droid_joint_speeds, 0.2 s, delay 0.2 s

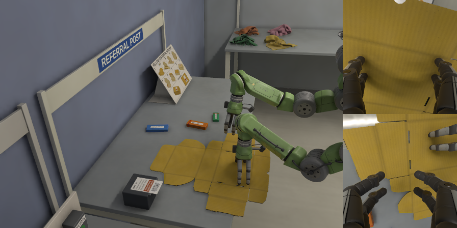R joints 3 -5 63 56 137 140 43, 545 -178 905, 10 17 -98, 8 98 17, 55, tips 18 -36 147, 18 36 147, -18 36 147, -18 -36 147. L joints -25 2 29 79 124 142 70, 468 20 814, 1 0 -100, -19 98 -1, 126, tips 19 74 147, 18 -75 147, -18 -75 146, -18 75 146. Torso joints 697. Base. Camera 394 1183 1763, 28 -83 -49, -96 -29 -6

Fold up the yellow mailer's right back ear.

[0.18, 1.17, -1.05, -0.80, 0.67, -0.44, -0.14, 0.56, 0.000, 0.000, 0.000, 0.000, 0.000, 0.000, 0.000, 0.000, 0.000, 0.000, 0.000, 0.000, -0.06, -0.12, -0.06, 0.23, 0.07, -0.23, 0.20, 0.06, 0.000, 0.000, 0.000, 0.000, 0.000, 0.000, 0.000, 0.000, 0.000, 0.000, -0.008, 0.006, -0.001, 0.000, 0.000, 0.00]
